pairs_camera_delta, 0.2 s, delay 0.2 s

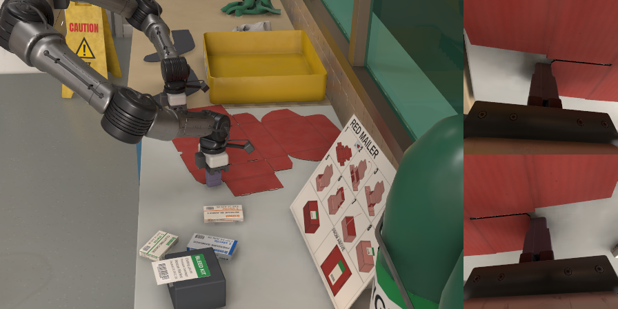R -50 73 1904, 0 87 50, 39 46 -80, 0. L -178 -114 2227, -1 86 50, 26 49 -83, 0. Camera 1827, 1 -87 -50

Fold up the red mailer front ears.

R: position x=-36 y=+18 z=-25 rotation rx=+0.1 ry=+0.5 rz=+0.8 grip=+1 | L: position x=-28 y=+19 z=-26 rotation rx=-0.4 ry=+0.9 rz=+0.9 grip=+1
